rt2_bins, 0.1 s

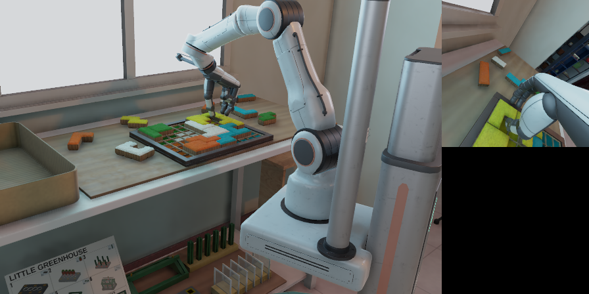R 580 -345 58, 0 0 -100, -28 -96 0, 40, tips 22 37 176, 34 100 178, 9 99 178, -14 61 79, -31 59 72. Base. Camera -276 1069 570, 47 -80 -37, -85 -52 4

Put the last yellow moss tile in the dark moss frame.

0 132 131 136 128 128 131 172 128 124 128 128 130 128 128 130 129 128 127 133 129 126 133 128 128 128
